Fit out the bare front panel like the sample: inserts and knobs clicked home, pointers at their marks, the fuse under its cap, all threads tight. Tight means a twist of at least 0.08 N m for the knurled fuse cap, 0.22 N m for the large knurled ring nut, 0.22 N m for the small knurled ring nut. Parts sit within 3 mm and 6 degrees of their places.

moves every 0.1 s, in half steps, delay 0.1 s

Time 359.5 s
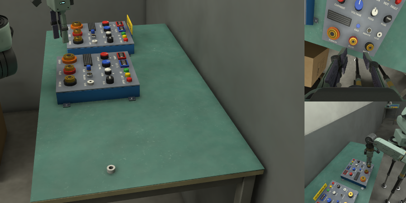C531 R423617547500600500551500414043e335580543

hold
hold
hold
hold
hold
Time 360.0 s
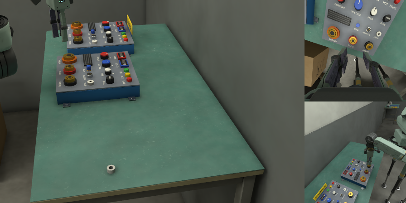C531 R422617546500600500551500414043e335580543

hold
hold
hold
hold
hold
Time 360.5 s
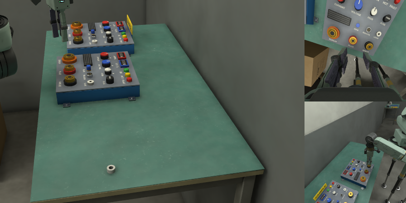C531 R422617546500600500551500414043e335580543

done
